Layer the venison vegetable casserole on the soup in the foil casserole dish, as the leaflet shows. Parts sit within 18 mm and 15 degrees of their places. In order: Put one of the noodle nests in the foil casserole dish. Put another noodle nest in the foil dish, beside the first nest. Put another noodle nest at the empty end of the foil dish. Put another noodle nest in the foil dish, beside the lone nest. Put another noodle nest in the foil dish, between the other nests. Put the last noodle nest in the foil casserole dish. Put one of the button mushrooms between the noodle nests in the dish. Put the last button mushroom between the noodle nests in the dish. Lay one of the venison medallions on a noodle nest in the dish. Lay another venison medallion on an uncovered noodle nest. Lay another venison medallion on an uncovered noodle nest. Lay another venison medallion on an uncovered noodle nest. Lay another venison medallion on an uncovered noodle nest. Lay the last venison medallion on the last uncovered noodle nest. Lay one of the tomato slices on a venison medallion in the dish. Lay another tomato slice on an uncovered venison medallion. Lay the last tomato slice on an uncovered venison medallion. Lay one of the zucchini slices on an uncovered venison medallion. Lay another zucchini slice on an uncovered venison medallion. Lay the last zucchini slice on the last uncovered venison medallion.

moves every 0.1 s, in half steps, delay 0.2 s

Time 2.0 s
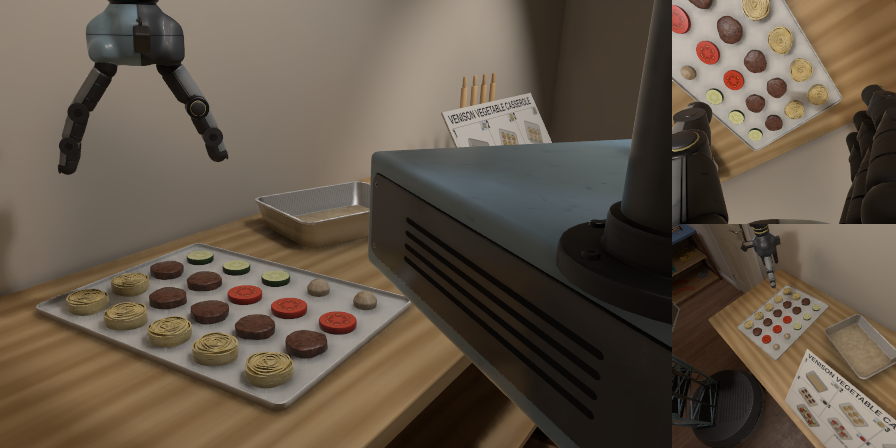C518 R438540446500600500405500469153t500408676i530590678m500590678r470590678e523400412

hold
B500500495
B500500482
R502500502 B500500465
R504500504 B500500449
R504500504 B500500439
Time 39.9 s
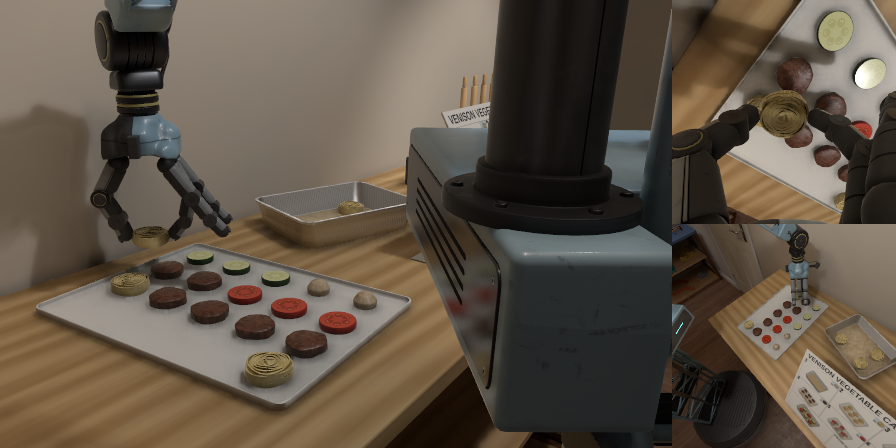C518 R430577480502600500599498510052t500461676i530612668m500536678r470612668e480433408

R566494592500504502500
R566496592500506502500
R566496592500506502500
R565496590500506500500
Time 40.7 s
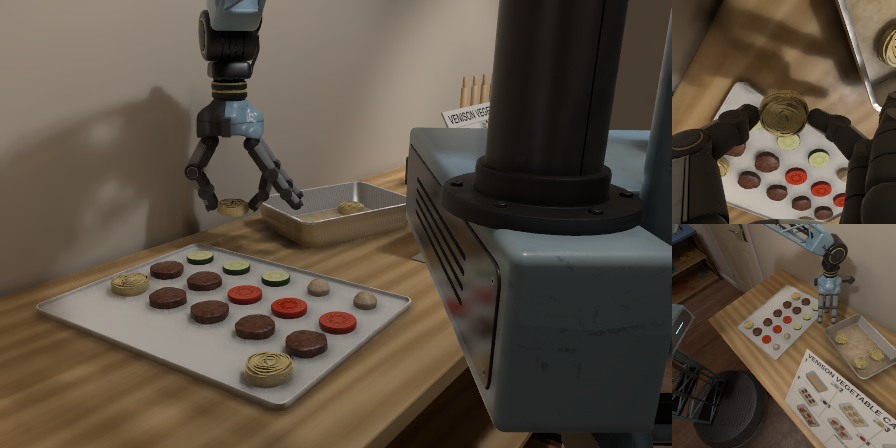C518 R457576518500600500600500503052t500461676i530612668m500536678r470612668e494439431

R565496590500506502500
R566498592500506502500
R563500590502506502500
R556508578
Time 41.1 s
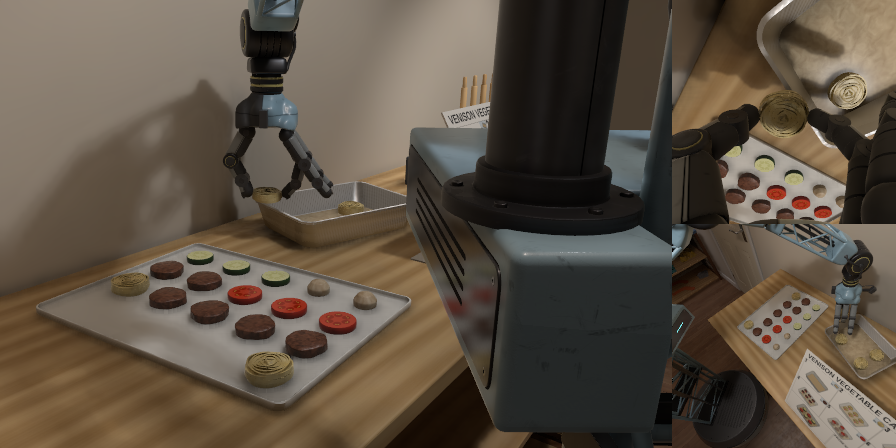C518 R470575537499600499600501499052t500461676i530612668m500536678r470612668e503445442

R544512560500504502500
R526512533
R509504514
hold
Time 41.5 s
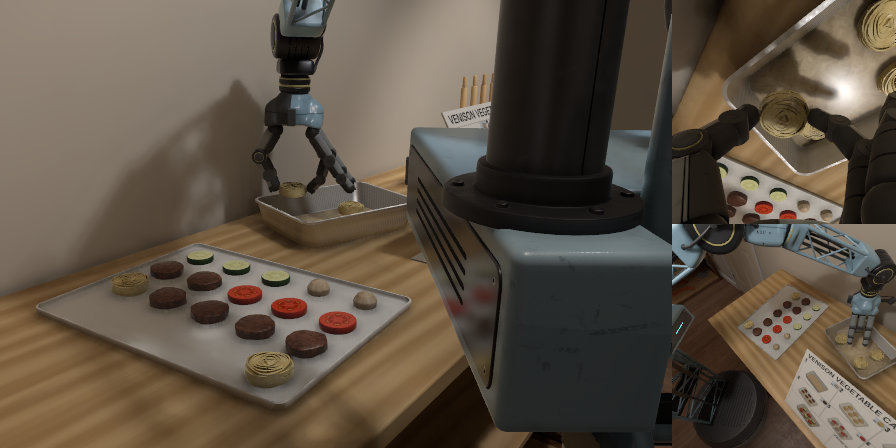C518 R479576550498600500600502497052t500461676i530612668m500536678r470612668e511455452

R500498498502500500500
hold
hold
R498526500
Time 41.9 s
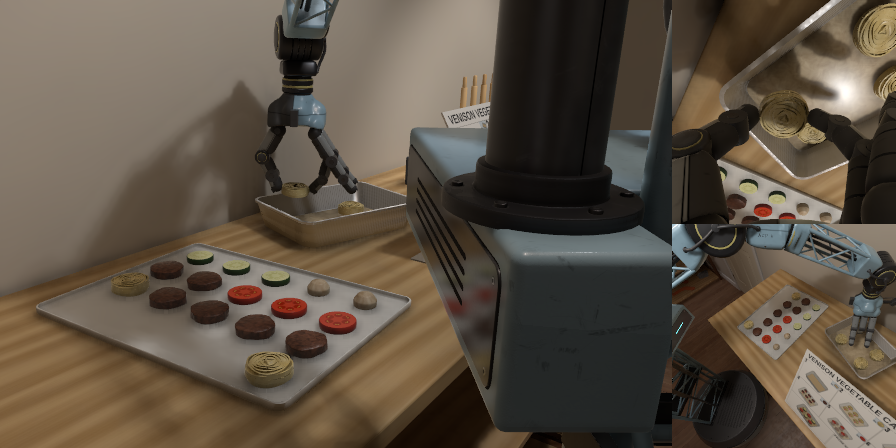C518 R481577552498600500600502496052t500461676i530612668m500536678r470612668e512456453

R498552502
R500568502
R500556502
R502540498
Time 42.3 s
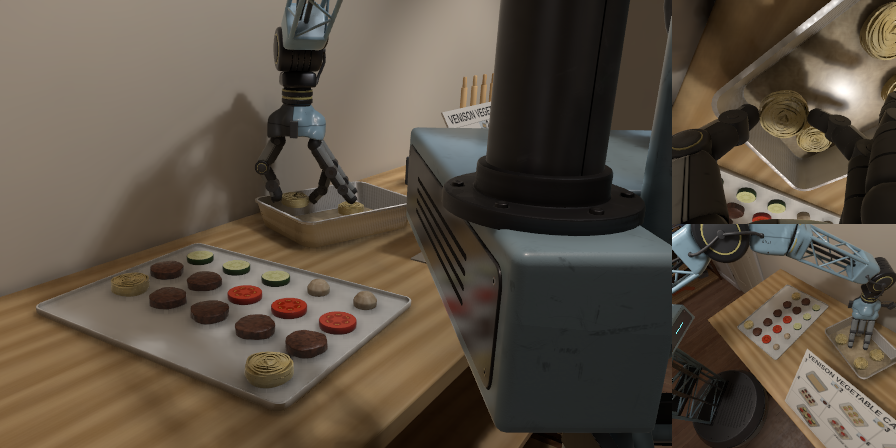C518 R480584552498600500600502496052t500461676i530612668m500536678r470612668e511459454

R500526500
R500512500
hold
hold
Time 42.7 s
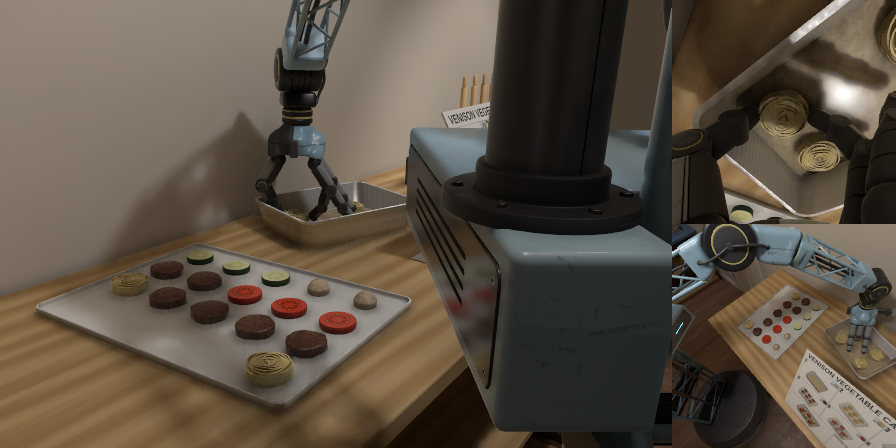C518 R480591552498600500600502496052t500461676i530612668m500536678r470612668e511465455

hold
R500502500t500502500i500505497m500497500r500505497
Rt500501500i500502499m500499500r500502499
R502502500t500499500i500499500m500501500r500499500
Ri500497502r500497502
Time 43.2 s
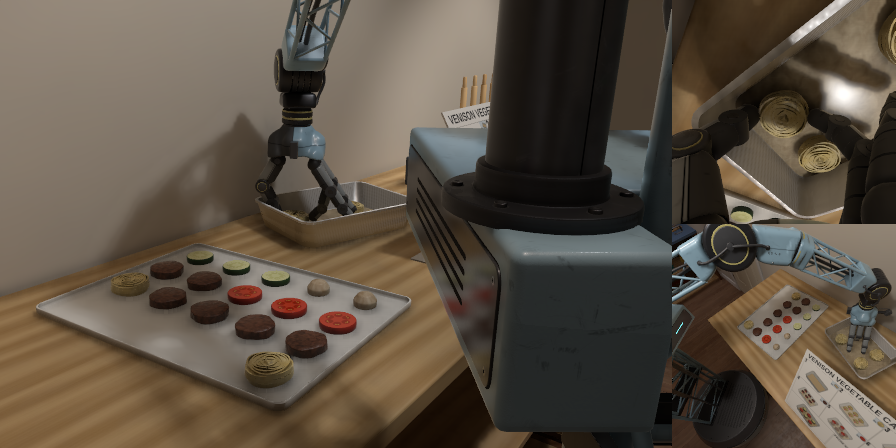C518 R480592552498600500600502496052t500461676i530613667m500536678r470613667e511466455

R500496500t500499500i500499501m500501500r500499501
R500488500t500498500m500501500
R500464500t500497500m500502500
R499438496t500498500i500501500m500501500r500501500
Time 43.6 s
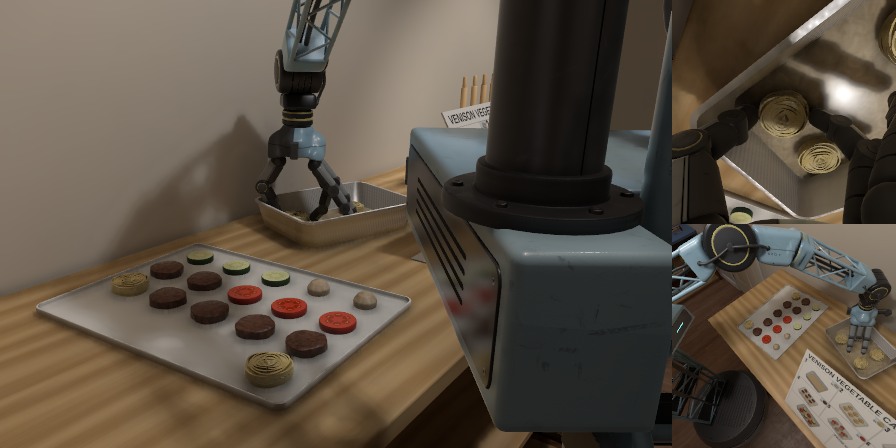C518 R480592552498600500600502496055t500460676i530612667m500538678r470612667e511466455

R491416486500498500500t500496500i500506495m500505500r500506495
R479412470500496498500t500495500i500507494m500505500r500507494
R459434446500494498500i500505496m500505500r500505496
R444466422500494498500i500505496r500505496
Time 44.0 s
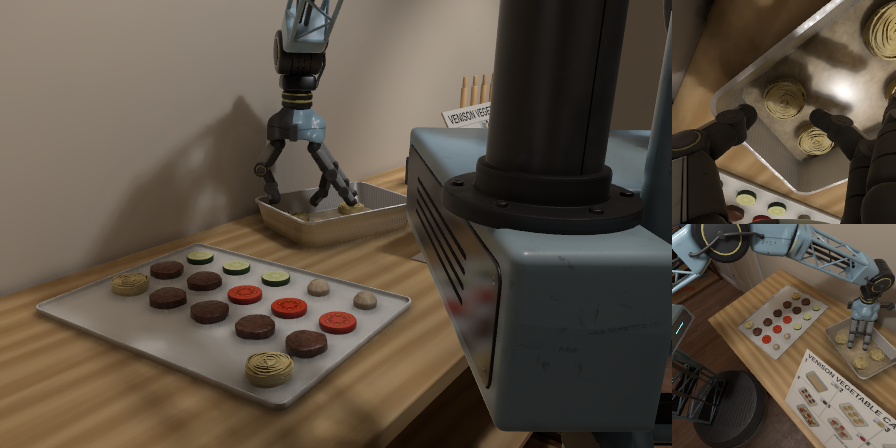C518 R480581551498600500600502496059t500458676i530613666m500540678r470613666e511458453

R437494410498494498500i500505496r500505496
R434506408497494497500i500505496r500505496
R434512408499494496500i500505496r500505496
R432514409500494498500i500505496r500505496
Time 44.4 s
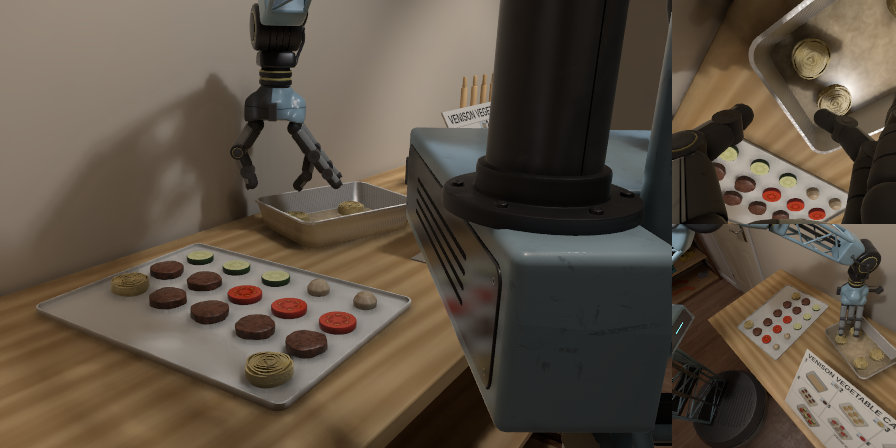C518 R470572537499600500600501501067t500454676i530617664m500544678r470617664e505445443

R434514408500494498500i500505495r500505495
R437514410500494498500
R434514408500492498500i500504496r500504496
R432514409500492498500
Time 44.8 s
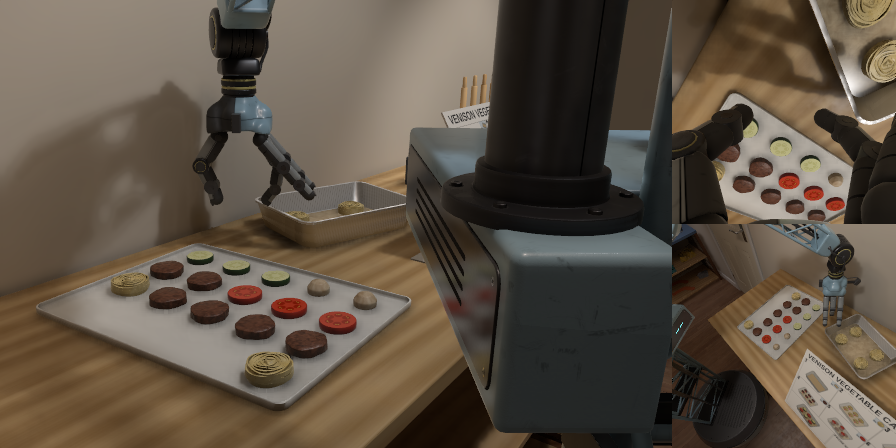C518 R456575519500600500600500505067t500454676i530621660m500544678r470621660e496439432

R434516408500494498500
R434514408500494498500
R434514408500494498500
R434514408500494498500
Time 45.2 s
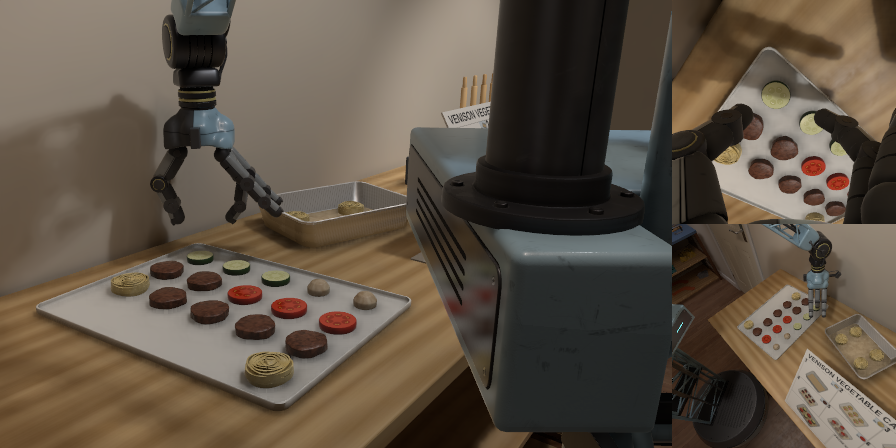C518 R445578502501600500600499509067t500454676i530621661m500544678r470621661e487436422

R434516408500494498500i500505496r500505496
R437518412500492500500
R448526425500494500500i500503497
R461530443500496500500r500501499
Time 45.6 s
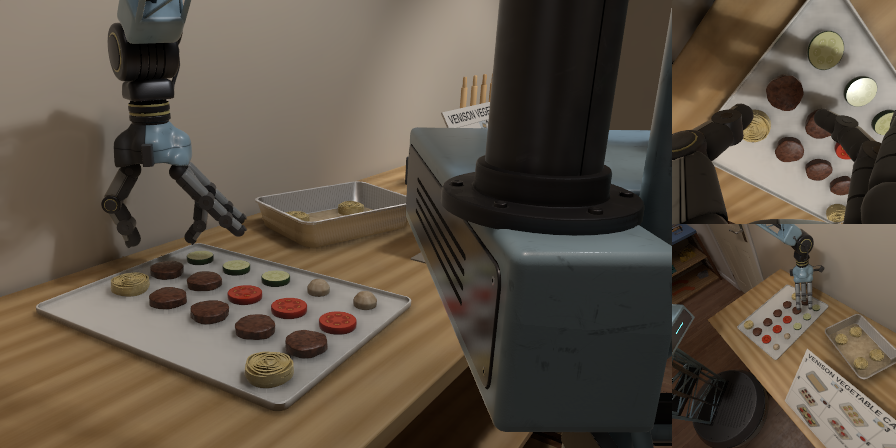C518 R430581481503600501599497514067t500454676i530622660m500544678r470622660e479436410

R479522470
R492508490
hold
hold
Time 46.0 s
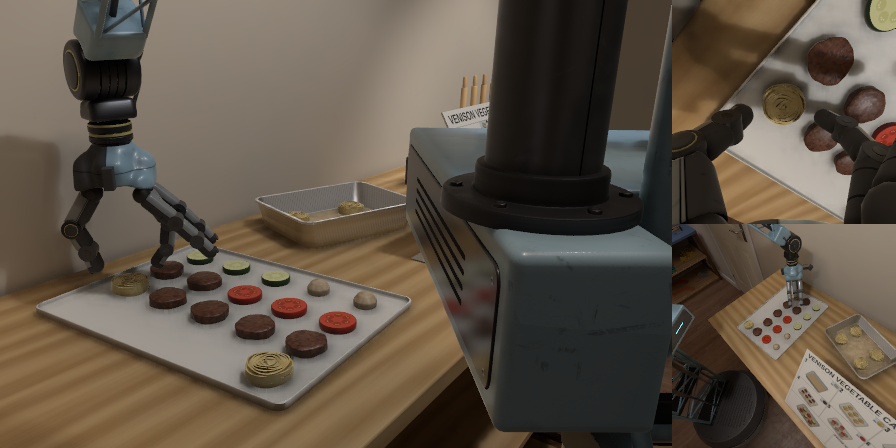C518 R421586469503600501598497517067t500454676i530624657m500544678r470625657e474438404

R502520500t500502500m500499500
R504536501t500505500m500495500
R504538501t500509500m500492500
R500524502500500500500t500511500m500489500
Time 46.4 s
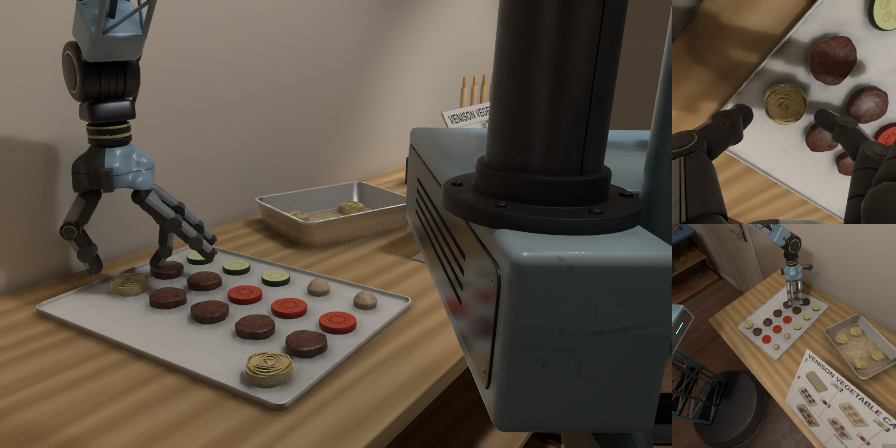C518 R421586469503600501598497517067t500454676i530625657m500544678r470625657e474439404

Rt500502500i500499501m500497500r500499501
Rt500502500i500495505m500497500r500496504
Ri500493506m500497499r500494505
Rt500503499i500493505m500495499
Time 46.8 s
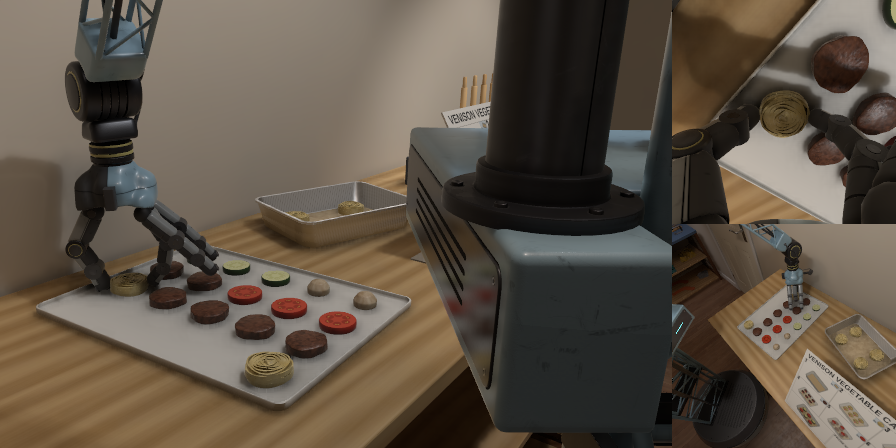C518 R421593469503600501598497517052t500462676i530625657m500537678r470625657e473443406

Ri500496503r500497502
R500496500i500495504r500501499
R502488502t500503500
R511468512i500496503r500504497
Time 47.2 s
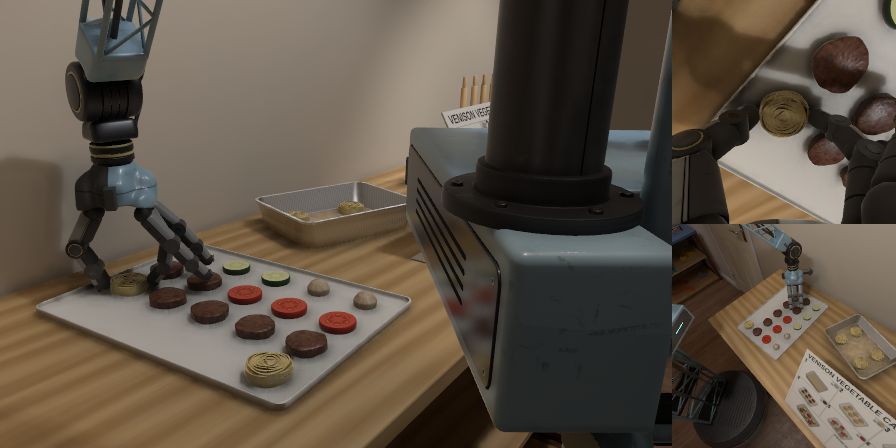C518 R421593469503600501598497517052t500461676i530617663m500537678r470616665e473443406

R523450530500502500500
R543446556500504500500
R560458575500506500500
R571474587498506498500
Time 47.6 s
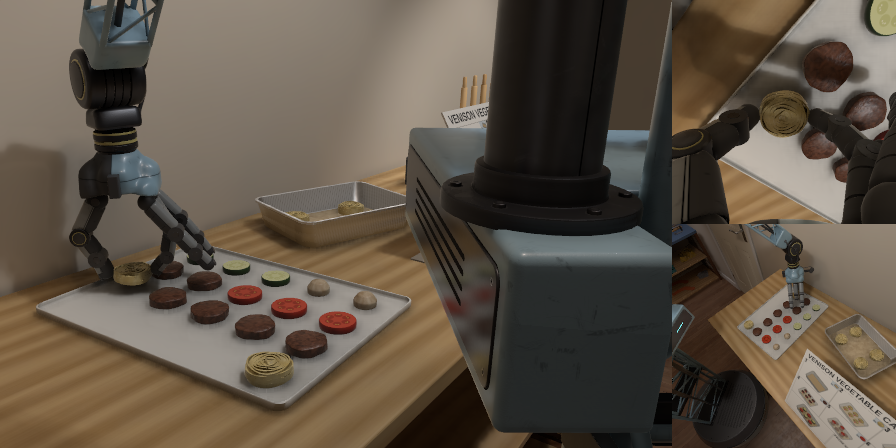C518 R423588472503600501599497517052t500461676i530612667m500537678r470616665e475439406

R572484590498506498500
R574488592500506500500
R574490592500506500500
R574490592500506500500
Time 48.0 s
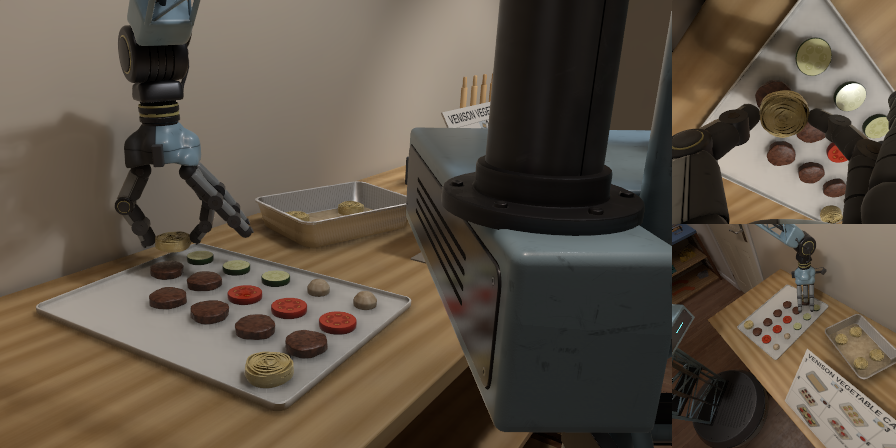C518 R436581488504600500599496513052t500462676i530612667m500537678r470617663e482437415

R574492592500506500500
R574492592502506500500
R574490592502506500500
R574490590502506500500
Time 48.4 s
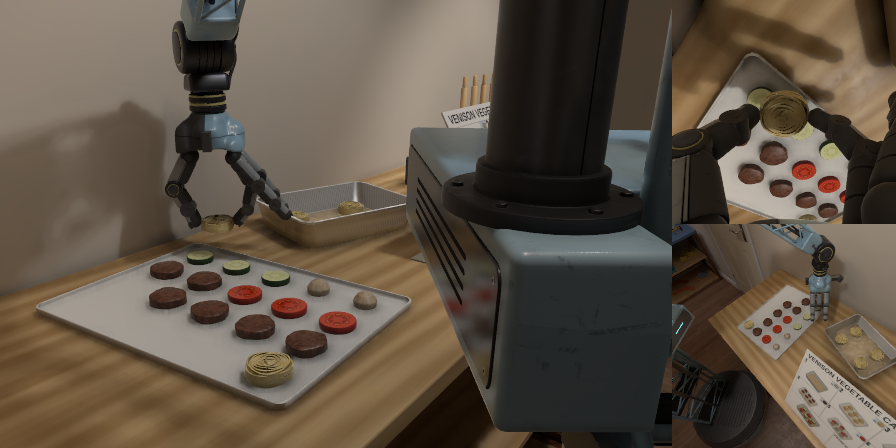C518 R449580505504600500600496509052t500462676i530612667m500537678r470617663e490439426

R572492591500506500500
R574492590500506500500
R572490592500506500500
R574490592502506500500
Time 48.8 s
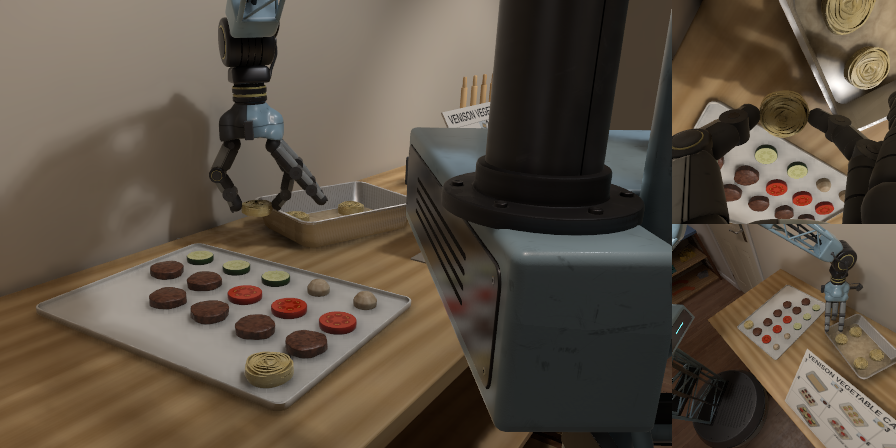C518 R464578523504600500600496505052t500462676i530612667m500537678r470617663e498443437

R574492590502506500500
R574492590500506500500
R572494591500506500500
R563504580
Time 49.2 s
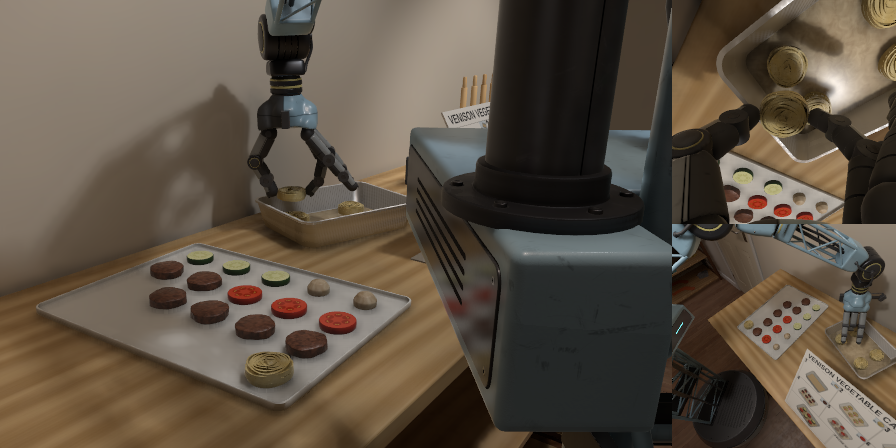C518 R481576545505600500600495500052t500462676i530612667m500537678r470617663e507451448

R549512561502504502500
R528510533
R511502514
hold
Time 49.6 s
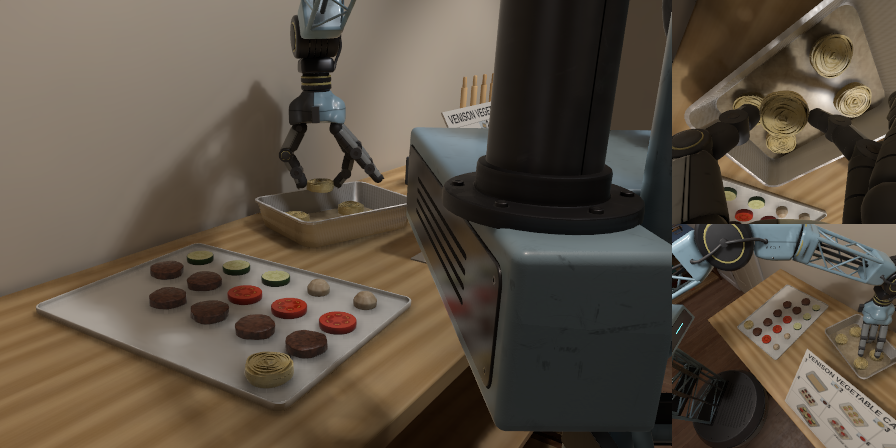C518 R493576561504600499600495497052t500462676i530612667m500537678r470618663e517463458

hold
R500526500
R500552500
R500568500
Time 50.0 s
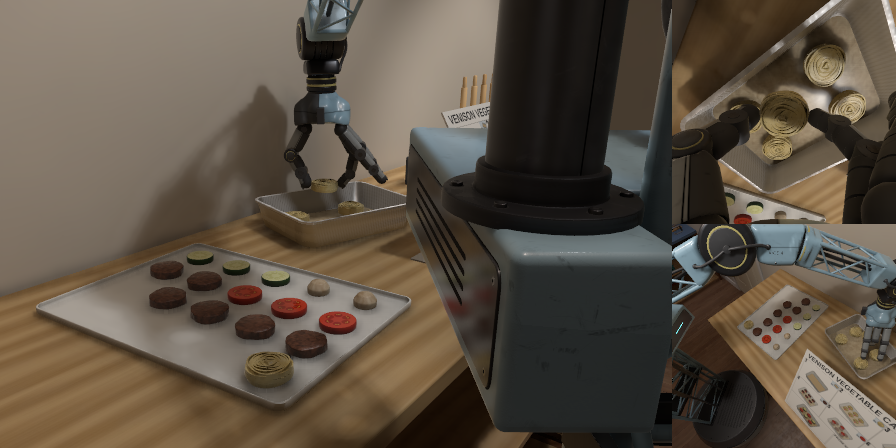C518 R494577562504600500600496496052t500462676i530612667m500537678r470618663e518464459

R500558502
R502540500
R502526498
R500512500
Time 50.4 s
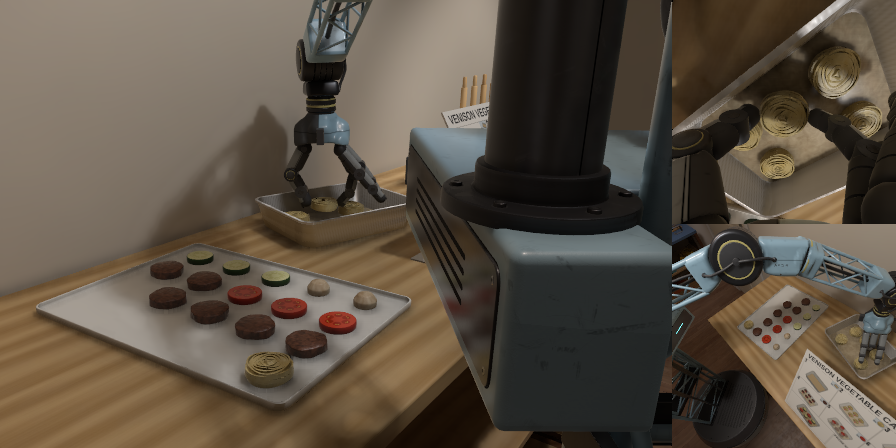C518 R495588563504600500600496496052t500462676i530612667m500537678r470618663e518471460

hold
hold
hold
R500500498t500501500m500498500
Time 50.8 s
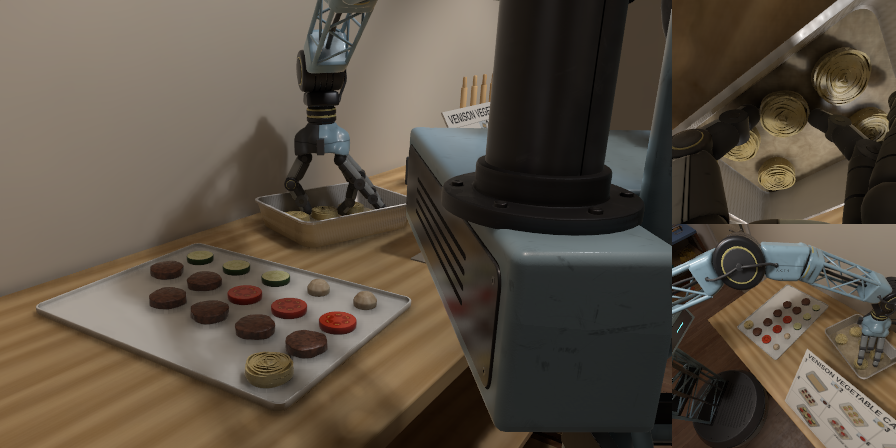C518 R495592563504600500600496496052t500462676i530612667m500537678r470618663e518474461

R500502500t500499500m500499500
Rm500501500
R500500500t500499500
R500494500t500499500m500501500
R500486498t500498500m500502500
R502464500t500497500m500503500
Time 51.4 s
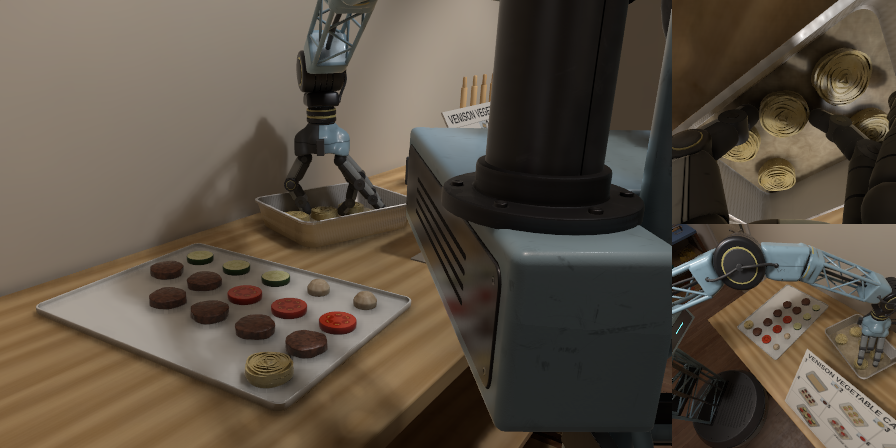C518 R495592563504600500600496496054t500460676i530612667m500538678r470618663e518474461

R501440494t500498500i500502499m500501500r500501499
R497424470500498498500t500496500i500507495m500504500r500504497
R495426440t500495500i500509493m500505500r500505495e473396455
R490448412498498500500i500508493r500505495e466390442
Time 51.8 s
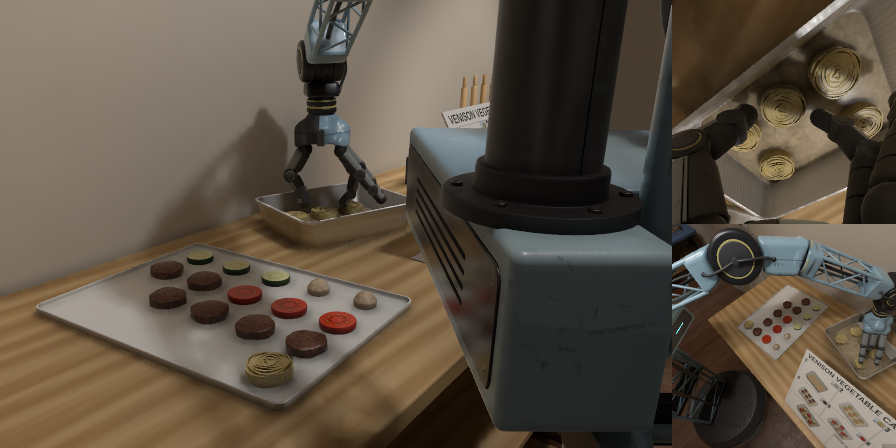C518 R495585562504600500600496496058t500458676i530613666m500540678r470617663e518468460

R491474395498498500500r500505496e469398437
R489494388i500503497
R489502386498498498500i500502498
R489504386
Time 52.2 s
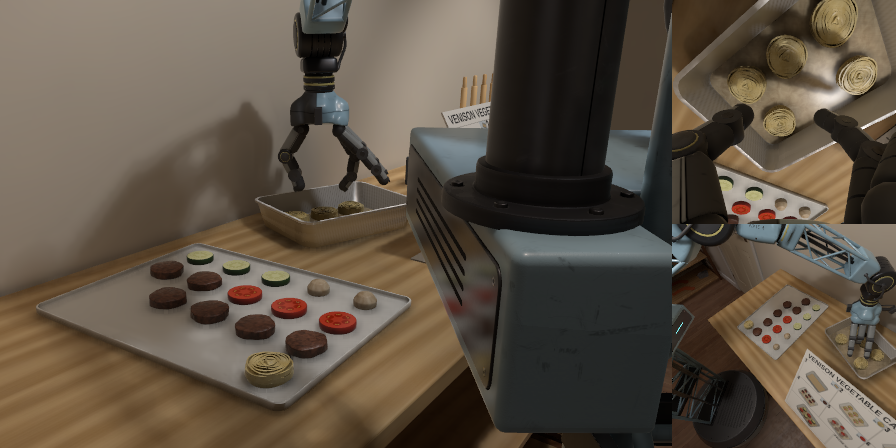C518 R493575549504600500600496497066t500454676i530621660m500544678r470622659e512447449

R491508385498498498500i500501499
R489508386
R489506386500496500500
R489506388
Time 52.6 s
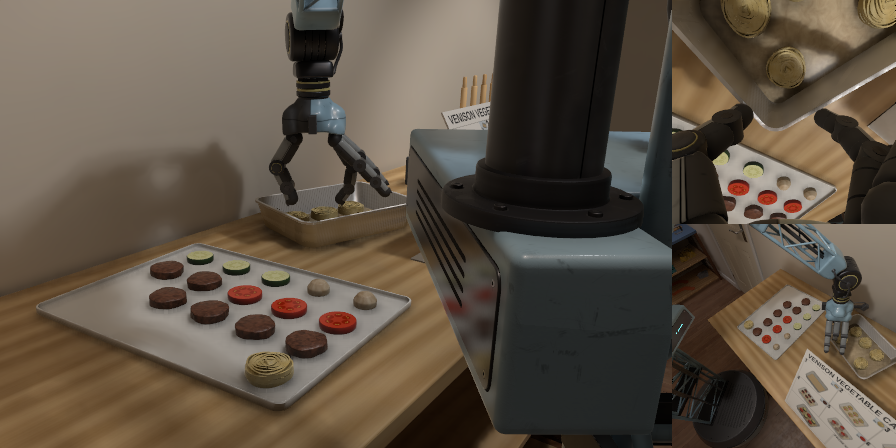C518 R491576523504600500600496498068t500454676i530624657m500544678r470624657e508432437

R491506387
R489508386498498498500
R489506386
R489506386
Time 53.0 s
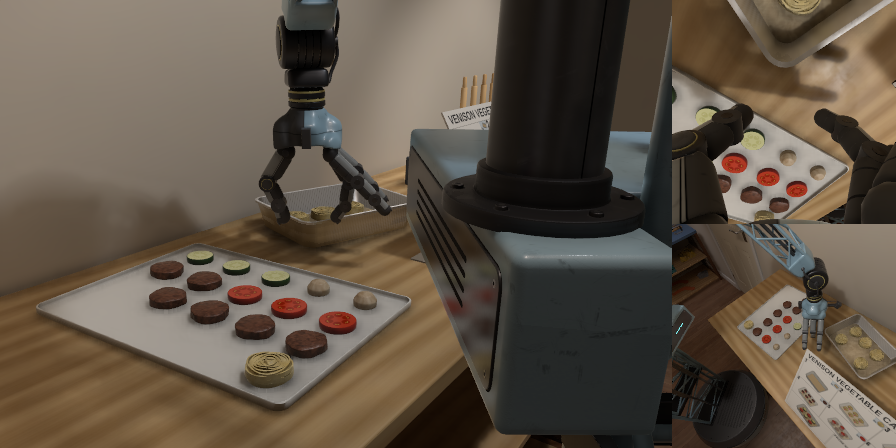C518 R489577503503600501600497500068t500454676i530624657m500544678r470624657e505421426

R489506388498498500500
R489508388
R489508388
R491508385500498498500
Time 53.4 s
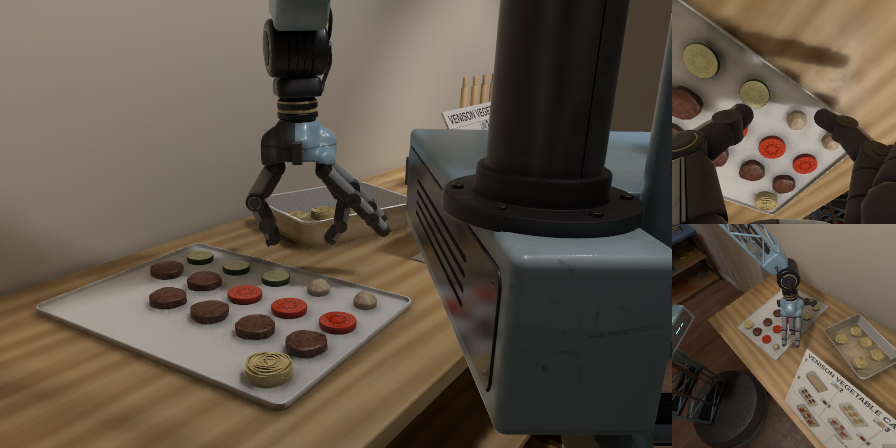C518 R487578477503600500600497502068t500454676i530624657m500544678r470624657e503413415

R489506386
R489506386498496500500
R489506388498498500500
R491506387
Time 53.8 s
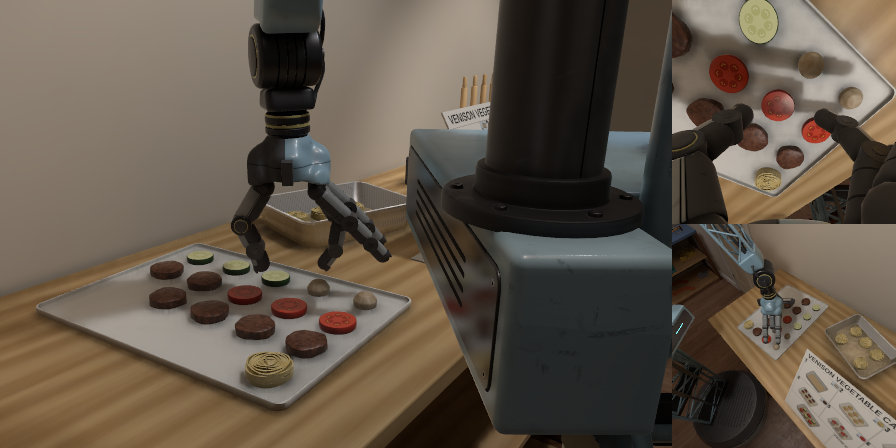C518 R485580454504600501600496503068t500454676i530624657m500544678r470624657e500408404

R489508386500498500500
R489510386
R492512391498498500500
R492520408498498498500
